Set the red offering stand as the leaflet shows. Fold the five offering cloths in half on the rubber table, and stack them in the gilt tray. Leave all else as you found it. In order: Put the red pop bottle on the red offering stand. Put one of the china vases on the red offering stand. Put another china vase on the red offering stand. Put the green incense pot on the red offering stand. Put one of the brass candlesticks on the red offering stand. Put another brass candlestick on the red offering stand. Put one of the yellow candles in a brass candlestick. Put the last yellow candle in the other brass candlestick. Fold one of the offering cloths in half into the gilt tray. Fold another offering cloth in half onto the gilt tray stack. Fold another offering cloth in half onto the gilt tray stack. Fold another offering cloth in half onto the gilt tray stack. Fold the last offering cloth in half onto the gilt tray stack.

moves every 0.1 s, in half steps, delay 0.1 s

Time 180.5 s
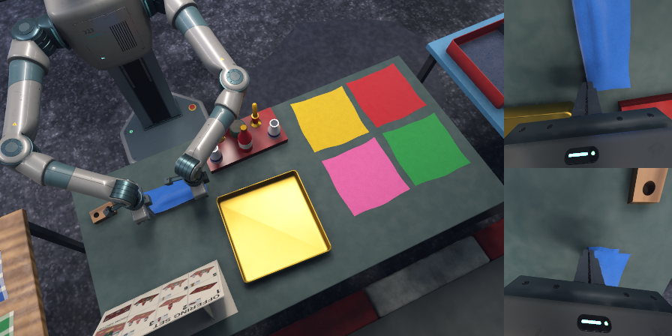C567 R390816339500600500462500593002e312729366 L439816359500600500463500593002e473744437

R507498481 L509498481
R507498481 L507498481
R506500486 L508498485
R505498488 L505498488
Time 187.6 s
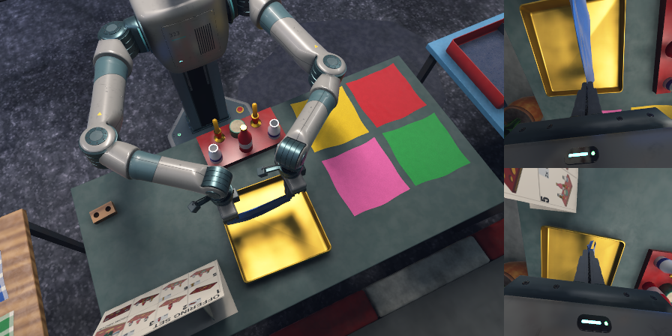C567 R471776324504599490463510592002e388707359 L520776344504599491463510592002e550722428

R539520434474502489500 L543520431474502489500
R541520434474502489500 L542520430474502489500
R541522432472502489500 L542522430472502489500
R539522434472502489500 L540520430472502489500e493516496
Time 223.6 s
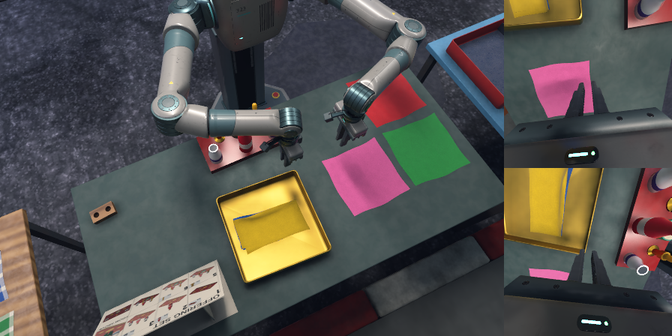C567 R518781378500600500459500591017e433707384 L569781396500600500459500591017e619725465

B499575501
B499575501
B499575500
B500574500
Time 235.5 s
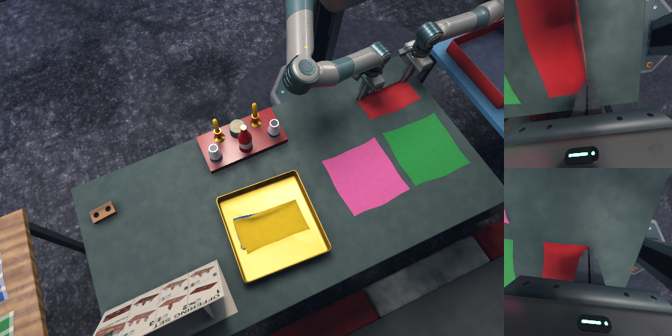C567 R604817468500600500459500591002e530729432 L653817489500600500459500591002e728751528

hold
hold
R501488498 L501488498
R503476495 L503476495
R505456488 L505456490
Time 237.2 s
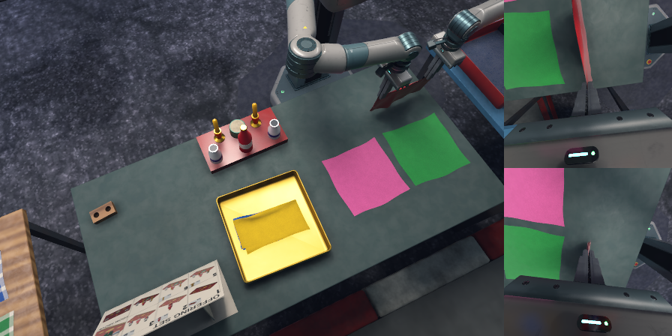C567 R614784444500600501459499591002e531708432 L663784466499600501459499591002e727730520

R538470410 L539472412e474472468
R538472410 L539472412
R539472412 L541472411
R539470412e551492502 L541470411
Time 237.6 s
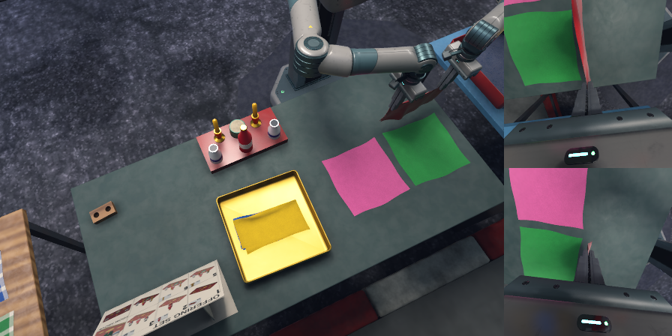C567 R621779428500600501459499591002e536707432 L670779450499600501459499591002e723725515

R539472412e557488504 L539472412
R535474419 L537474419
R530480431 L530478431
R522482448 L524482447
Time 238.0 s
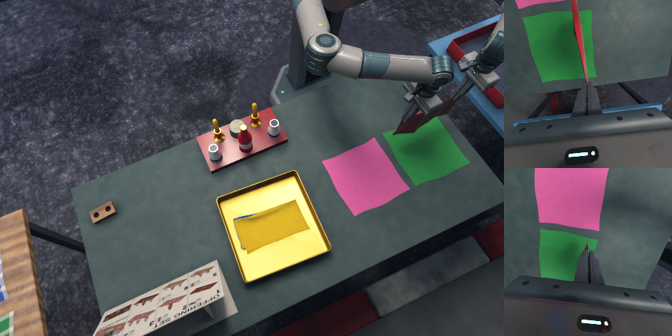C567 R627775414500600501459499591002e545705433 L676775436499600501459498591002e717721508

R515486465 L517486464
R507492481 L510492483
hold
R500498500 L500498500
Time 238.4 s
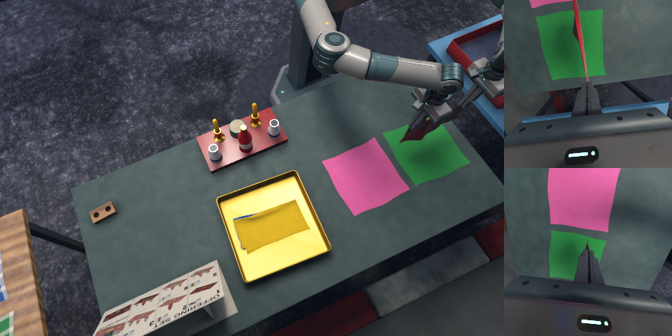C567 R632772405500600501459499591002e551705433 L681772426499600501459499591002e712718504

hold
hold
hold
hold
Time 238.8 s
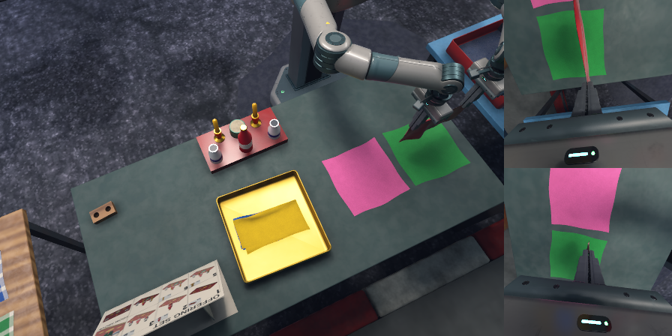C567 R632772405500600500459500591002e551705434 L681772426500600500459500591002e712718504

B500497500
B500492500
B500484500
B501477500
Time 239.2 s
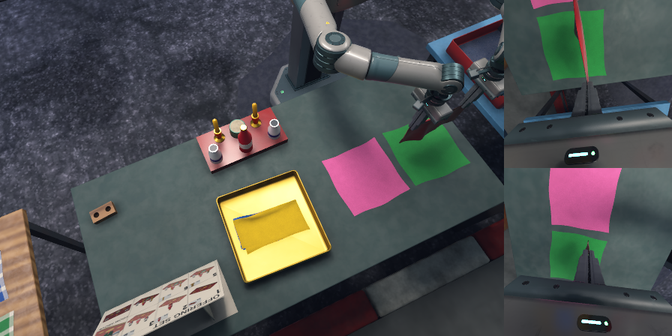C567 R631772404500600500459500591002e550705433 L680772426499600500459500591002e711718504

B501470500
B501464500
B500459500
B500454500
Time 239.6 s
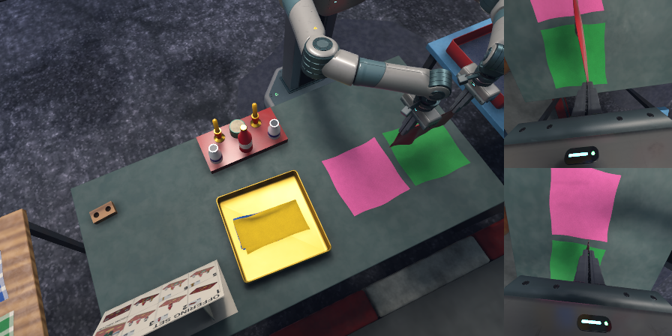C567 R620772399500600500459500591002e539705428 L669772420499600500459499591002e700718498

B501448500
B501443500
B501439500
B501435499
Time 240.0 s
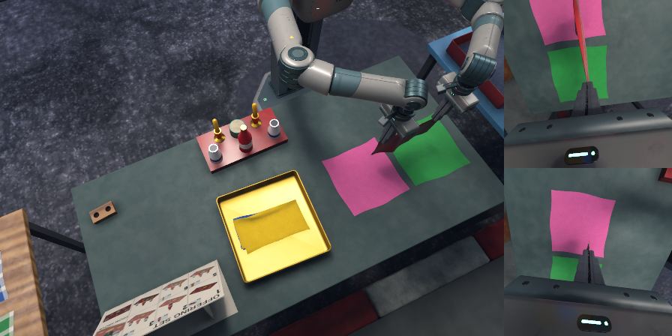C567 R601772390500600500459500591002e520705419 L650772412499600500459500591002e681718489

B501432499
B501430500
B501427500
B501425500
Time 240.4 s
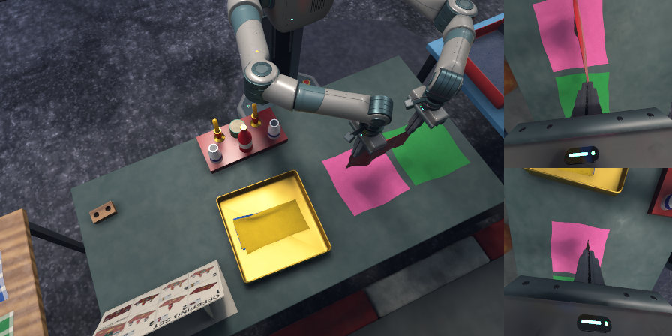C567 R578772379500600500459500591002e494705407 L627772401500600500459499591002e655718477

B501425500
B502425500
B502425499
B501425500
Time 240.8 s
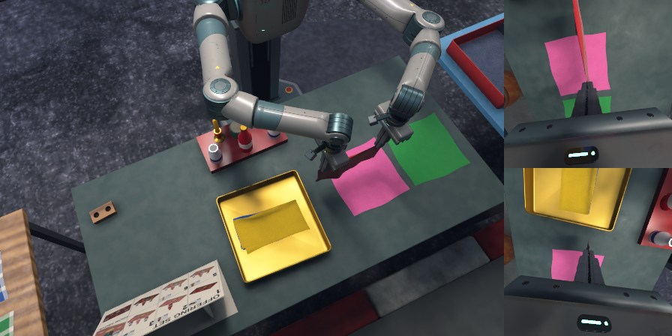C567 R550772366500600500459500591002e466705393 L599772387500600500459500591002e627718464

B501427500
B501429500
B501433499
B501436500
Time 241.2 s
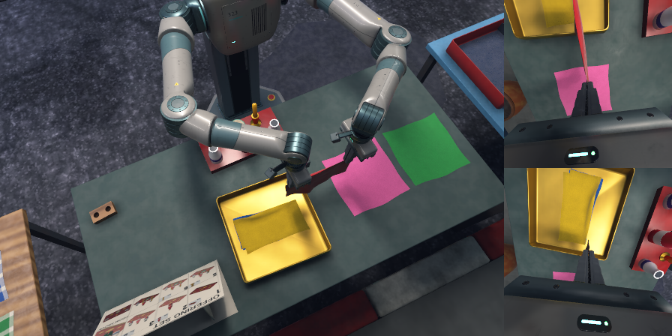C567 R522772352500600500459500591002e438705380 L570772374500600500459499591002e599718450

B501439500
B501443500
B500448500
B500454500
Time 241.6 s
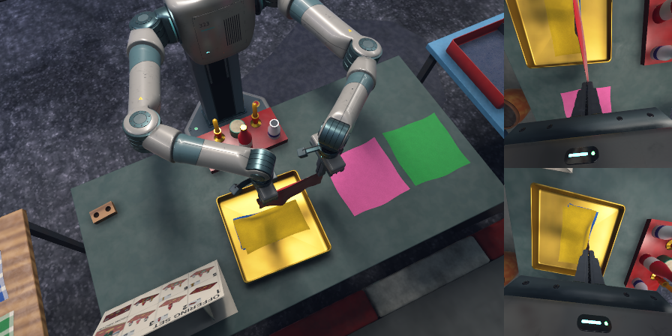C567 R495772340500600500459500591002e414705369 L544772361500600500459499591002e575718439

B501459500
B501465499
B501471500
B500478500
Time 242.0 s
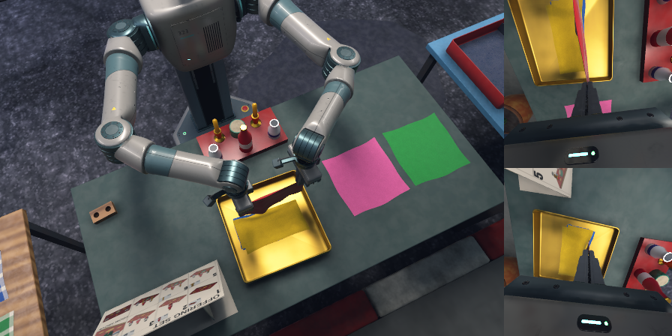C567 R478772332500600500459500591002e398705361 L527772353500600500460500591002e559718432

B500484500
B500491500
hold
hold
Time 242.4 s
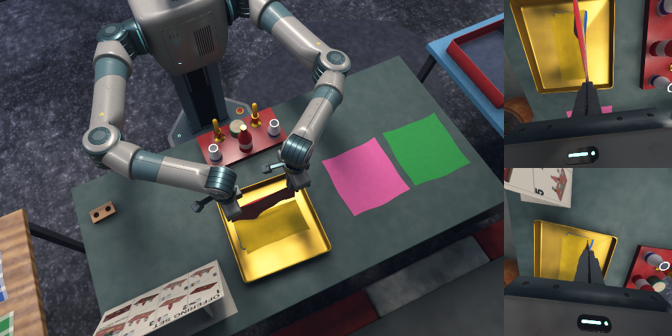C567 R472772329500600500459500591002e391705358 L520772350500600500459500591002e553718429

hold
hold
hold
hold
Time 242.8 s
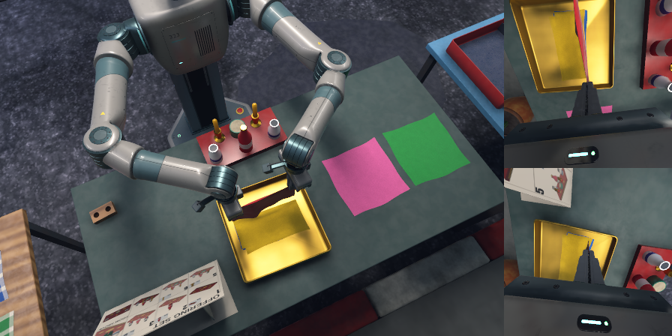C567 R472772329500600500459500591002e392705358 L521772351500600500459499591002e553718429

hold
hold
hold
R503500497498502499500 L503500495498500499500
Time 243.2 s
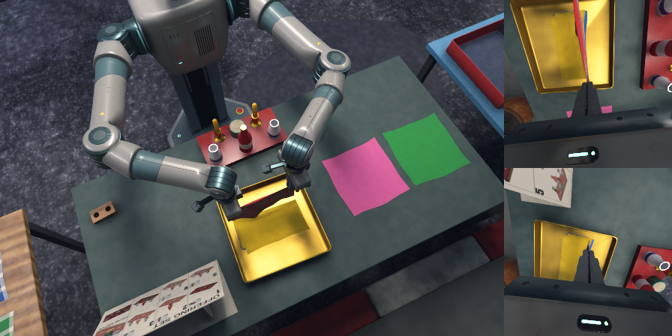C567 R472772329500600500459500591002e391705358 L521772350500600500459499591002e553718428

R505502488493502498500 L507502488493502498500
R510506478489502497500 L512506476488502495500
R516508468484502494500 L517510466486502494500
R521512457479502492500 L524512453481502491500
